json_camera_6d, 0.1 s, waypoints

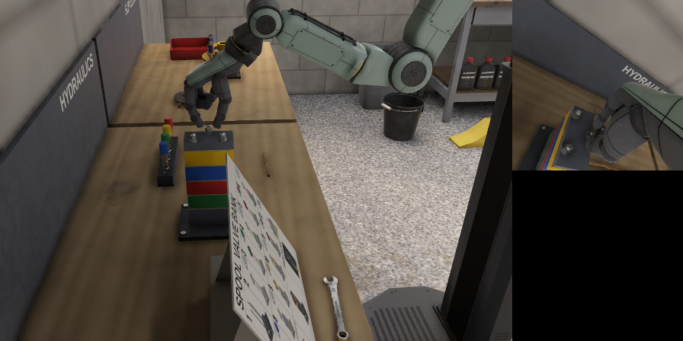R -108 -113 1119, 0 86 50, -98 -9 16, 8, tips 19 37 148, 21 76 150, 8 52 90, -13 48 80. Base. Camera 733, 1 -87 -50
{"arm": {"position": [-0.108, -0.113, 1.119], "rotation": [-0.183, 0.494, -0.850, -0.983, -0.092, 0.159], "gripper": 0.008, "thumb": [0.019, 0.037, 0.148], "index": [0.021, 0.076, 0.150], "middle": [0.008, 0.052, 0.090], "ring": [-0.013, 0.048, 0.080]}, "base": [0.000, 0.000, 0.000]}

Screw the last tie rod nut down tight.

{"arm": {"position": [-0.108, -0.103, 1.122], "rotation": [-0.336, 0.470, -0.816, -0.942, -0.175, 0.287], "gripper": 0.008, "thumb": [0.019, 0.037, 0.148], "index": [0.021, 0.076, 0.150], "middle": [0.008, 0.052, 0.089], "ring": [-0.013, 0.048, 0.080]}, "base": [0.000, 0.000, 0.001]}
